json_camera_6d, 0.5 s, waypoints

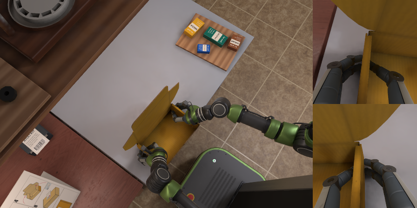R 91 26 1275, -58 -19 80, 60 -76 25, 4, tips 0 -17 144, 12 4 147, -12 3 145. L -52 211 1219, -46 -7 89, 60 -75 26, 4, tips 0 9 141, 12 -11 144, -12 -12 144. Base. Camera 1994, 0 -31 -95
{"right": {"position": [0.091, 0.026, 1.275], "rotation": [-0.559, -0.619, -0.551, 0.595, -0.763, 0.253], "gripper": 0.004, "thumb": [0.000, -0.017, 0.144], "index": [0.012, 0.004, 0.147], "middle": [-0.012, 0.003, 0.145]}, "left": {"position": [-0.052, 0.211, 1.219], "rotation": [-0.650, -0.654, -0.386, 0.605, -0.754, 0.258], "gripper": 0.004, "thumb": [0.000, 0.009, 0.141], "index": [0.012, -0.011, 0.144], "middle": [-0.012, -0.012, 0.144]}, "base": [0.000, 0.000, 0.000]}

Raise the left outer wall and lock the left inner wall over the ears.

{"right": {"position": [0.090, 0.031, 1.274], "rotation": [-0.540, -0.607, -0.583, 0.621, -0.755, 0.210], "gripper": 0.000, "thumb": [0.000, -0.009, 0.141], "index": [0.012, -0.005, 0.142], "middle": [-0.012, -0.003, 0.142]}, "left": {"position": [-0.058, 0.204, 1.215], "rotation": [-0.528, -0.684, -0.504, 0.624, -0.715, 0.316], "gripper": 0.000, "thumb": [0.000, 0.008, 0.142], "index": [0.012, -0.003, 0.141], "middle": [-0.012, -0.006, 0.144]}, "base": [0.000, 0.000, 0.000]}
